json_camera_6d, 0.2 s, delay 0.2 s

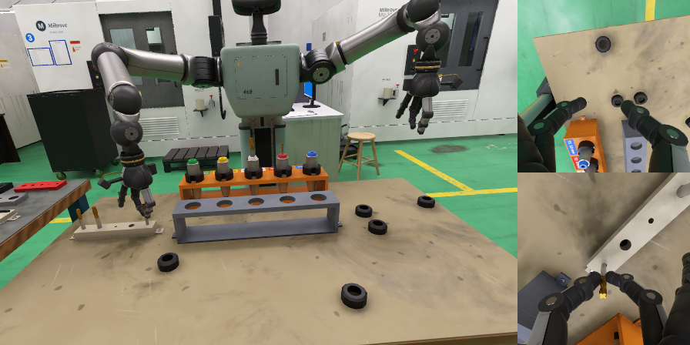R -330 113 798, 5 93 35, -77 -19 61, 3, tips 0 -12 145, 23 95 135, 0 9 146, -23 96 134. L 463 -136 807, 4 93 37, -15 37 -92, 43, tips 0 31 145, 23 -102 129, 0 -30 147, -23 -103 129. Base. Camera 450, -5 -93 -36
{"right": {"position": [-0.330, 0.113, 0.798], "rotation": [-0.633, 0.304, -0.712, -0.772, -0.189, 0.606], "gripper": 0.003, "thumb": [0.000, -0.012, 0.145], "index": [0.023, 0.095, 0.135], "middle": [0.000, 0.009, 0.146], "ring": [-0.023, 0.096, 0.134]}, "left": {"position": [0.463, -0.136, 0.807], "rotation": [0.988, 0.021, -0.155, -0.152, 0.368, -0.917], "gripper": 0.043, "thumb": [0.000, 0.031, 0.145], "index": [0.023, -0.102, 0.129], "middle": [0.000, -0.030, 0.147], "ring": [-0.023, -0.103, 0.129]}, "base": [0.000, 0.000, 0.000]}

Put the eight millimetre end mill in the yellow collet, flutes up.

{"right": {"position": [-0.307, 0.042, 0.793], "rotation": [-0.634, 0.304, -0.711, -0.772, -0.190, 0.607], "gripper": 0.000, "thumb": [0.000, -0.006, 0.142], "index": [0.023, 0.084, 0.142], "middle": [0.000, 0.000, 0.142], "ring": [-0.023, 0.089, 0.140]}, "left": {"position": [0.463, -0.137, 0.807], "rotation": [0.988, 0.021, -0.155, -0.152, 0.368, -0.918], "gripper": 0.044, "thumb": [0.000, 0.032, 0.144], "index": [0.023, -0.102, 0.129], "middle": [0.000, -0.030, 0.147], "ring": [-0.023, -0.103, 0.129]}, "base": [0.000, 0.000, 0.000]}
